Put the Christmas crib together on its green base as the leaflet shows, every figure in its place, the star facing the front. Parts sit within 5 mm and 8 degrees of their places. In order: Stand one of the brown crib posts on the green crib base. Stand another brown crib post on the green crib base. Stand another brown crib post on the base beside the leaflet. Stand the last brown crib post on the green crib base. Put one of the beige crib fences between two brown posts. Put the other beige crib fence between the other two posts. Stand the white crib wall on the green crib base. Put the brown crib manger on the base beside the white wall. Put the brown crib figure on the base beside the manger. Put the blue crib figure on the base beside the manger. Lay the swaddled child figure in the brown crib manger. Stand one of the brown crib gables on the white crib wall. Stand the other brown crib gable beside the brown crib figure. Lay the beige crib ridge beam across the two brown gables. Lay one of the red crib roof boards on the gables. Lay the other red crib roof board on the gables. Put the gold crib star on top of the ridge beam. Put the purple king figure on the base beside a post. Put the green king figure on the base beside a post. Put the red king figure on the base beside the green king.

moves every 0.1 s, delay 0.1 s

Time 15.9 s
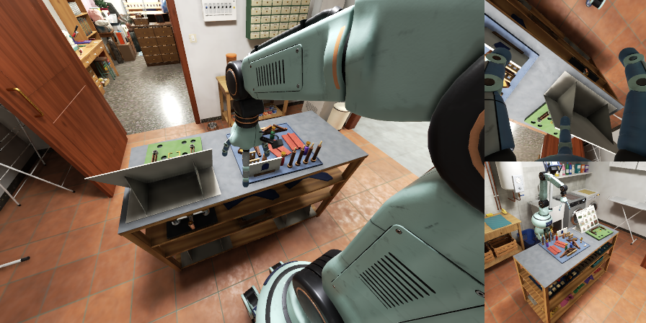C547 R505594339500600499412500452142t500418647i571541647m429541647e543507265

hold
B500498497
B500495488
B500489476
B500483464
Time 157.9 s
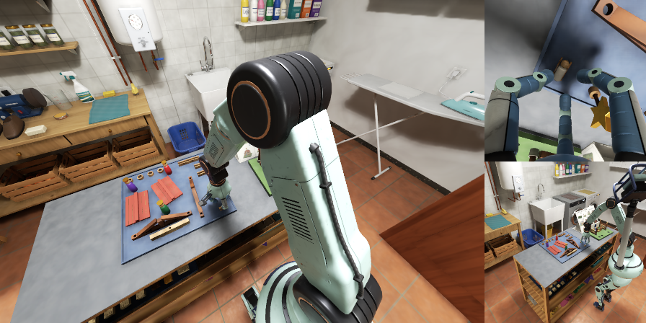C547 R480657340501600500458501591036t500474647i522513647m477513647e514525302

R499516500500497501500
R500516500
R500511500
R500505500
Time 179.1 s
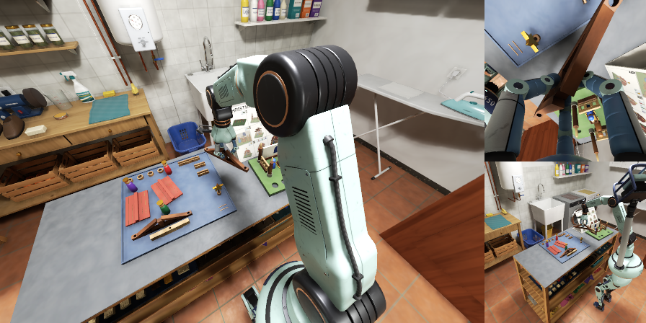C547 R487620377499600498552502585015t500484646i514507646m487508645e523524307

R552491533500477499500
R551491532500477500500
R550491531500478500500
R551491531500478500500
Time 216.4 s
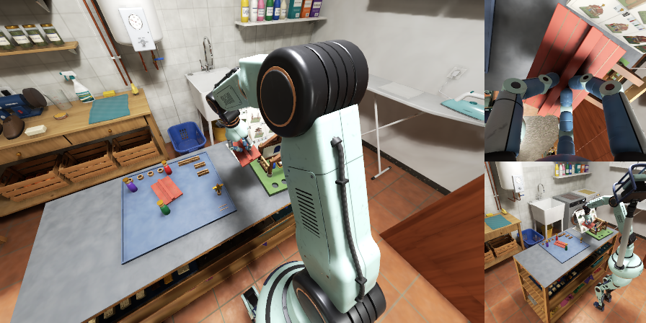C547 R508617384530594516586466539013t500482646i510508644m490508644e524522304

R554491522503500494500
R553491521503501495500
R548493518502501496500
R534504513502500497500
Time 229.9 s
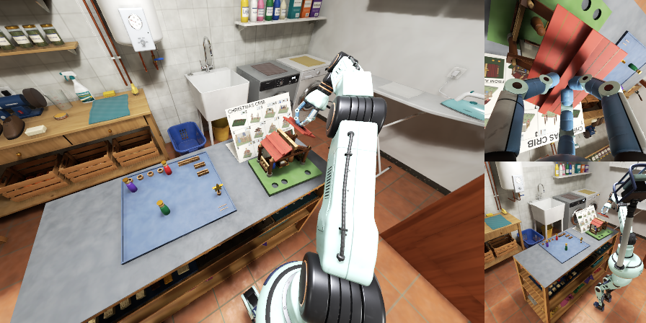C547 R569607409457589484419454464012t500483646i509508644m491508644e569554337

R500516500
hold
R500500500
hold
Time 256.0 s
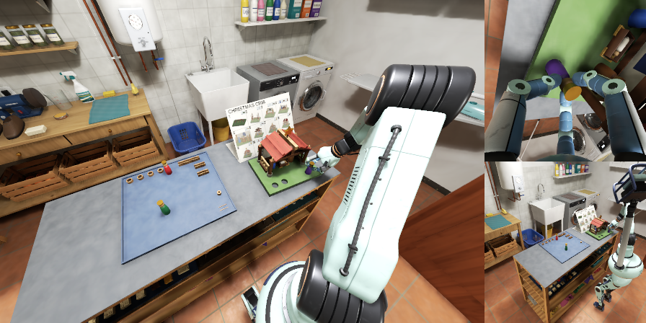C547 R588649385469590530465460585019t500485646i517510646m485509647e572531316

Rt500489500i507504500m493504500
Rt500492500i503502500m495503500
Rt500497500i501500500m497501500
R500497500
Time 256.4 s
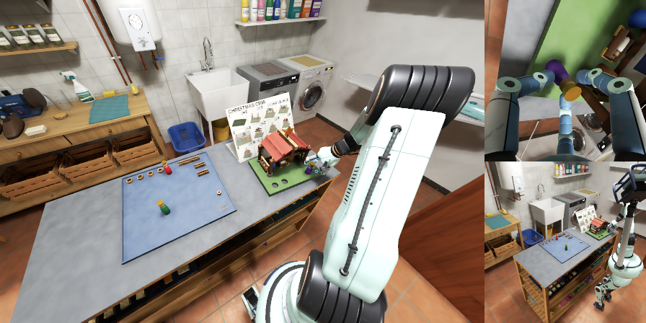C547 R588650385469590529465460585034t500475646i522513646m479513646e572532317

R500485500
R498471499
R492457497
R483453493
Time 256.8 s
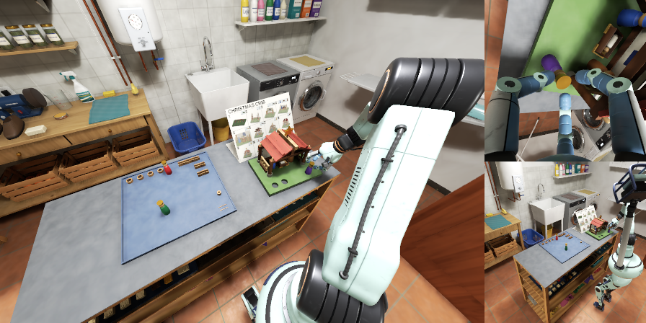C547 R588641385469590530465460585033t500476646i521512646m479512646e570528313

R465467485498499499500
R449484478497499498500
R442496476497499498500
R440501475497499498500
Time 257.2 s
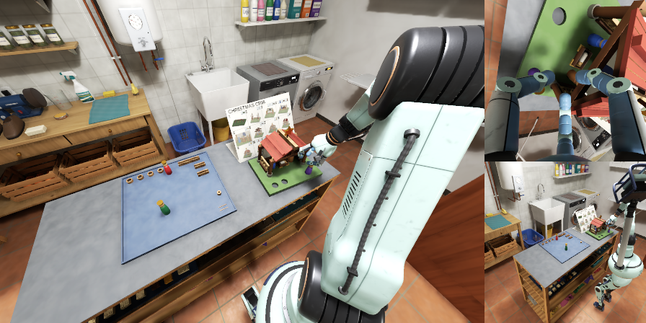C547 R574629379471592528464463585033t500476646i521512646m479512646e559518302

R442504475497499498500
R442504474497500498500
R441504474497500498500
R441504475497499498500
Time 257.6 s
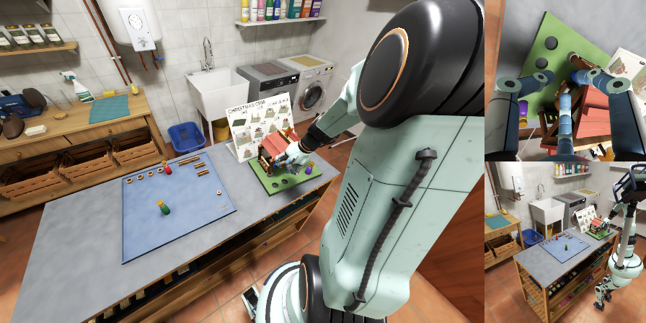C547 R545630366475594523462468587033t500476646i521512646m479512646e547513291

R441504475496499498500
R441504476496499498500
R440504477497499498500
R440504479497499498500
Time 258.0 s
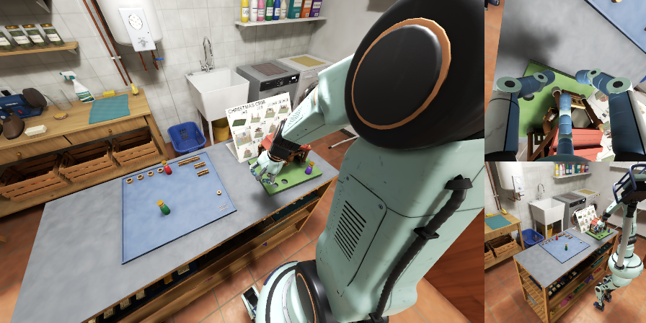C547 R522632356479596519460474588033t500476646i521512646m479512646e540510283

R438504481497499498500
R437504483497499498500
R436504485497500499500
R436504487496500499500
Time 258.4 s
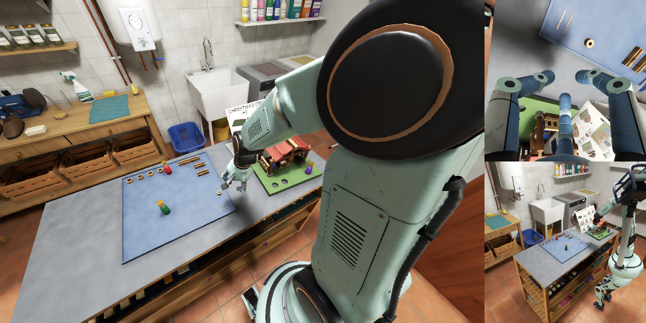C547 R493634346484598515458480588033t500476646i521512646m479512646e534511283

R436504488496499498500
R436505488497499498500
R437505489497499499500
R436504489497500499500
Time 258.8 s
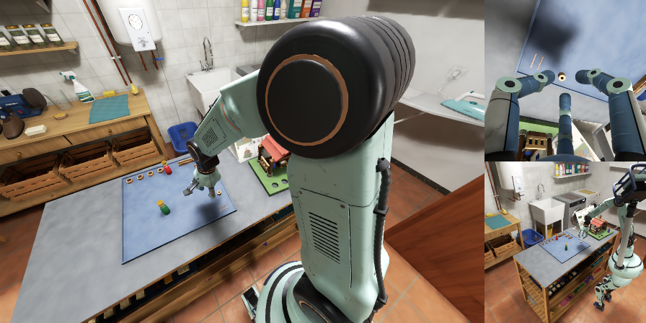C547 R465636340488599510457485589033t500476646i521512646m479512646e522516288

R437504489497500498500
R435505489497499498500
R438505490497499498500
R443504490497499498500
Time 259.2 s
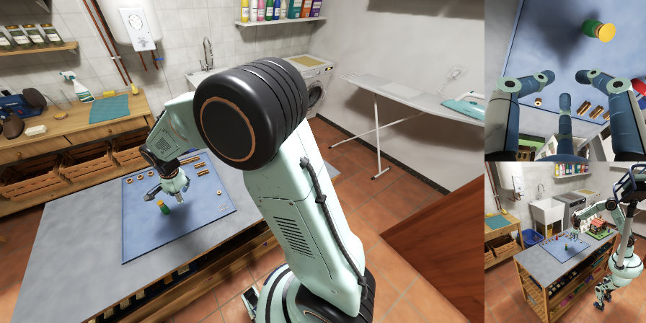C547 R441637336491599507456490589033t500476646i521512646m479512646e505524293

R454503492
R467503494498500500500
R483502497
hold
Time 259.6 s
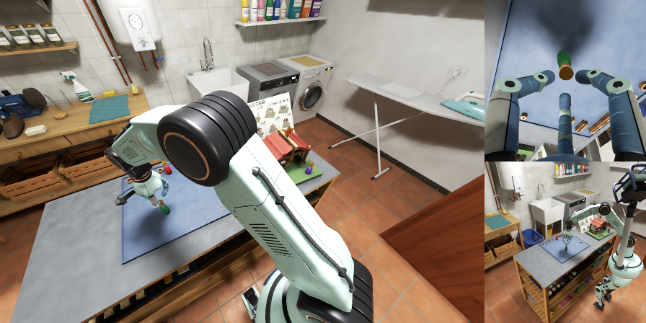C547 R420639332494600503455495589033t500476646i521512646m479512646e492534295

hold
R501499500
hold
hold
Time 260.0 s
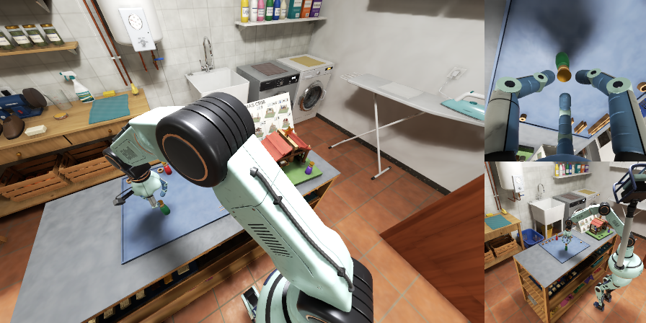C547 R419638332494600503455495589033t500476646i521512646m479512646e491535295

R500506501
R500515501
R500519501501500500500
R501519500
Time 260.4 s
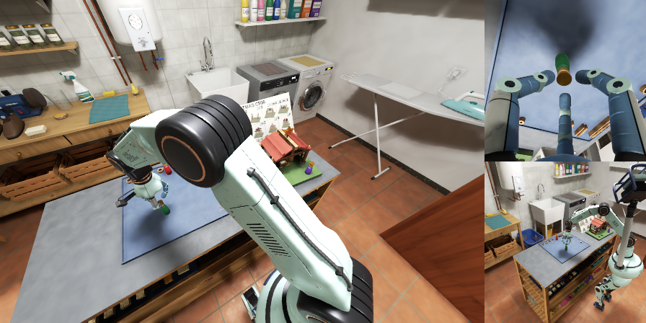C547 R419643332494600503455495589033t500476646i521512646m479512646e490536295

R500512500
R500505500
hold
hold
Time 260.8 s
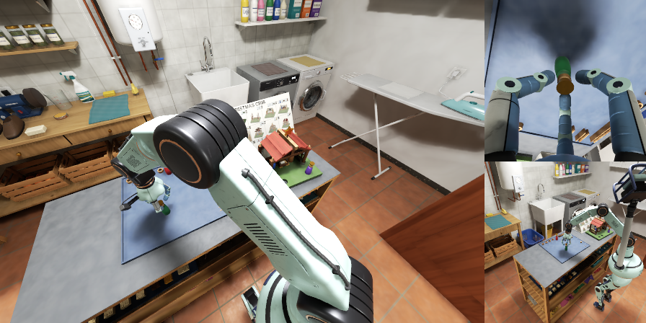C547 R419647332494600504455494589033t500476646i521512646m479512646e489538296

Rm501500500
Rt500510500i491495500m509495500
Rt500503500i496498499m504498499
Rt500503500i496498500m504498500
Rt500504500i496498500m504498500
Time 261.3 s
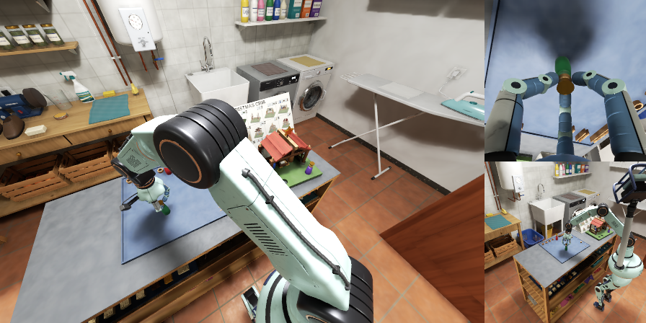C547 R419647332494600504455494589022t500481646i516509646m484509646e489538296

Rt500504500i497498500
Rt500502500i499499500m501499500
Rt500502498i496497497m505497497
Rt500506497i491495495m509494495
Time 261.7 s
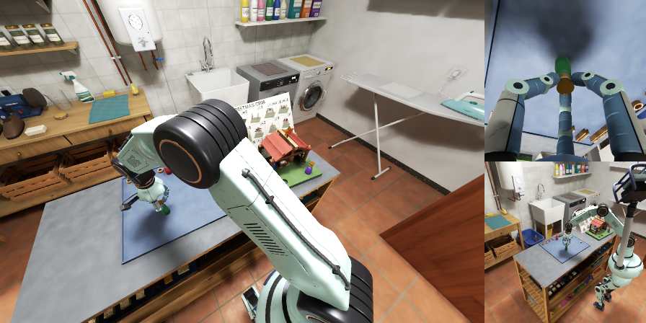C547 R419647332494600504455494589019t500483647i515509647m485509647e489538296

Rt500509495i488494493m512493493
Ri489494495m511494494
R500495500t500508496i490495495
R500488500
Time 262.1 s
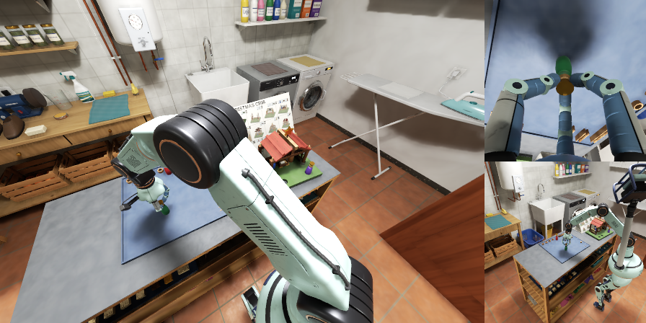C547 R419647332494600504455494589016t500484645i514508645m487508646e489538296

R500482500
R500479500
R500484500
R500493500
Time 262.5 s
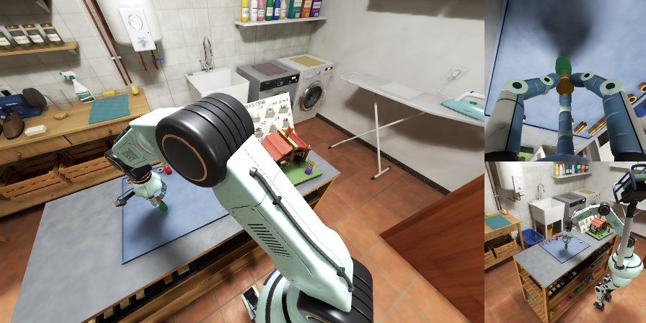C547 R419640332494600504455494589016t500484645i514508645m487508646e491535295

hold
hold
R514497504
R530494509500500499500
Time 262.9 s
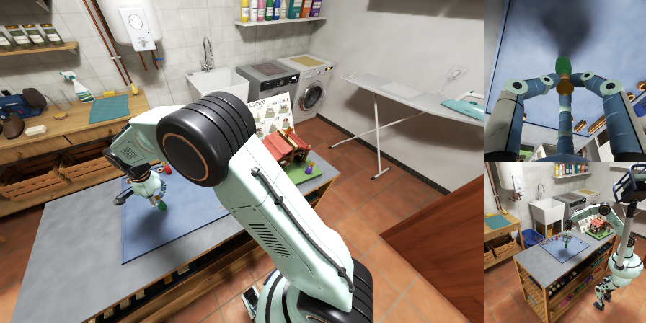C547 R420638332494600504455494589016t500484645i514508645m487508646e491535295

R545491513500501499500
R555490516
R559489517
R560488517499501499500
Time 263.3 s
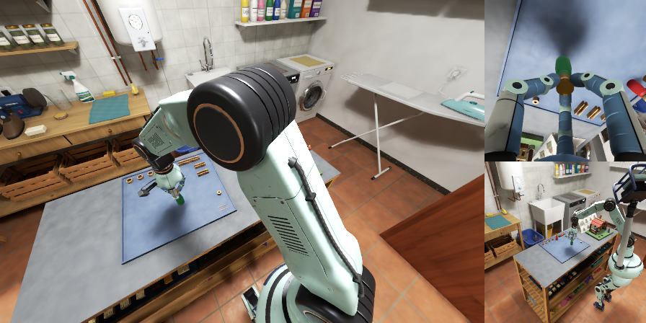C547 R441634338494600504456494590016t500484645i514508645m487508646e503527294

R561488517
R561488517
R561489517500501499500
R560489517
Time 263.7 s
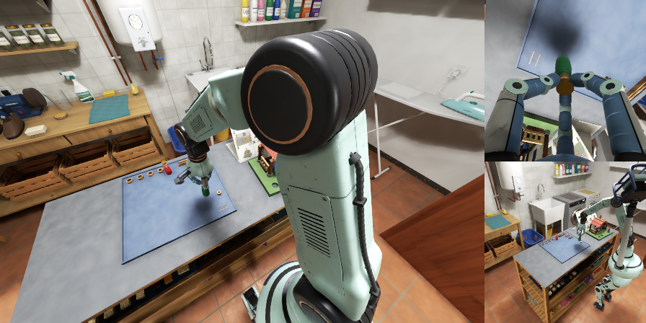C547 R467629345494600503457495590016t500484645i514508645m487508646e518518292

R560488518500501498500
R561488518
R560489517
R560489517500501499500
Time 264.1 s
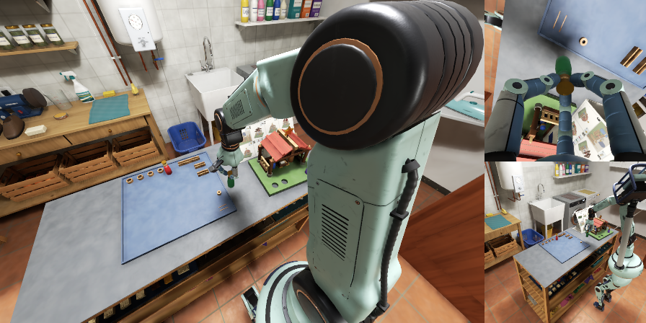C547 R494624353494600503458495590016t500484645i514508645m487508646e530514288

R560488517
R560488518500501498500
R561489518
R561489518
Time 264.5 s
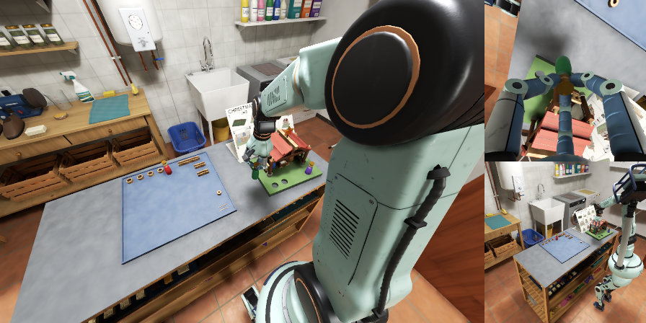C547 R520619361495600503459495591016t500484645i514508645m487508646e537512286

R560488518500501499500
R559491518
R554505516500501498500t500507497m510493494
R543521513
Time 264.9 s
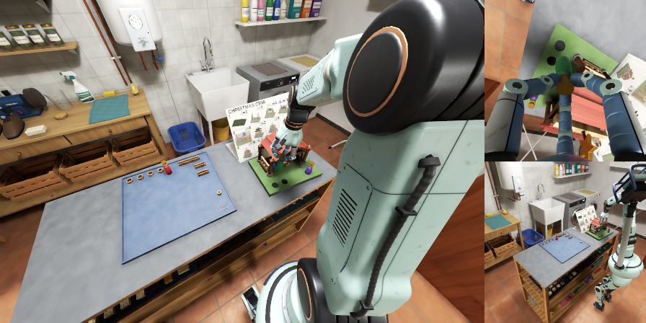C547 R543615367494600503460495591016t500484645i514508645m487508646e543512289

R525540508
R508552504
R501548501
R500535500
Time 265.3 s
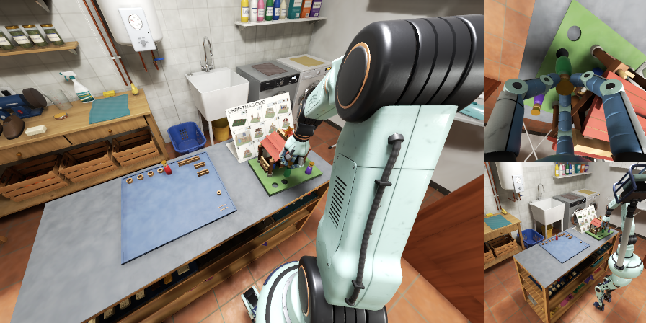C547 R555633371496600502460496592016t500484646i513508645m487507646e546517300

R500518500
R500506500
hold
hold
R499501500
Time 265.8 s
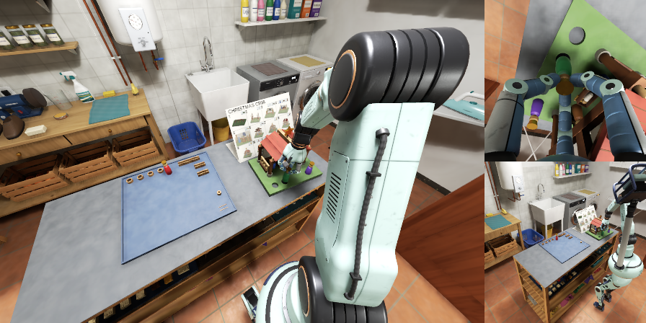C547 R555640371496600503460496592016t500484646i513508645m487507646e547520305

R499504500
R500505500
R500505500499500501500
R500506499
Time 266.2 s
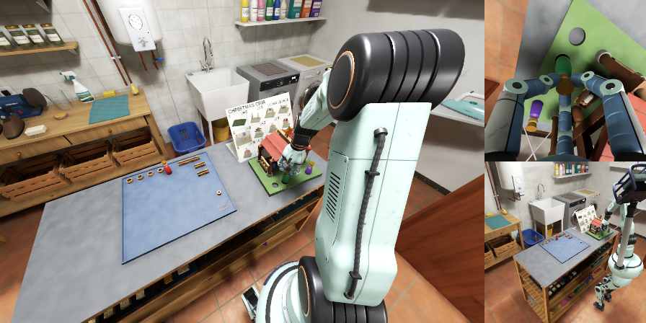C547 R555641371496600503460496592016t500484646i513508645m487507646e547520306

R500506500500500500500
R500505500
R500505500
R500506500
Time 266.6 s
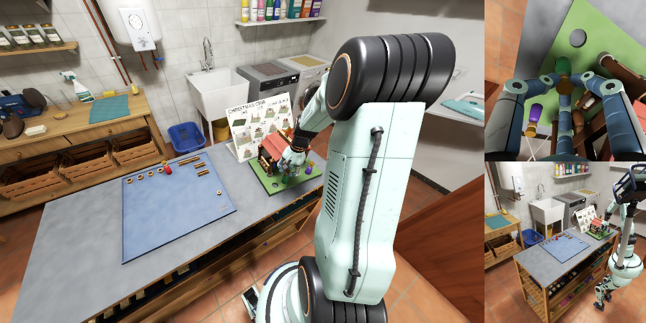C547 R555644371496600502460496592016t500484646i513508645m487507646e547521308

R500506500
R500505500
R500503500
Ri491494495
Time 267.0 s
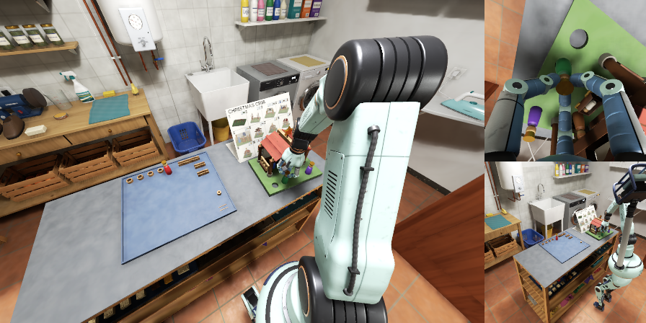C547 R555646371496600502460496592016t500484646i513508645m487507646e547522309

hold
hold
Rt500504498i495497498m505497497
Rt500501500i499500500m500500501
Rt500498500i502501500m498501500
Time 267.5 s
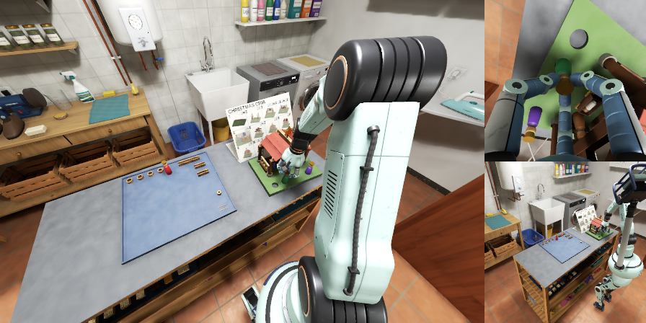C547 R555646371496600502460496592016t500483646i514507645m486508646e547522309

Rt500496500i504502500m497502500
Rt500494500i505503500m495503500
Ri505503500m495503500
Ri503502501
